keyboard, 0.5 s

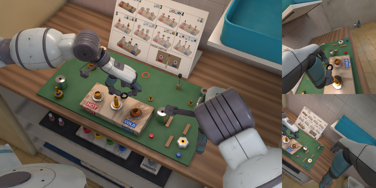R 168 678 403, 0 100 0, 39 0 92, 119, tips 21 -14 152, 30 130 154, 6 130 155. L -73 925 686, 1 100 -8, -100 1 4, 11, tips 24 -36 133, 26 -78 136, 9 -56 79. Base. Camera 1043, -1 80 60, 100 1 0

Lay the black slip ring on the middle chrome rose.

L> a33 f9 w6 q3 x11 thumb 0 3 1 index -1 -3 1 middle 0 1 2
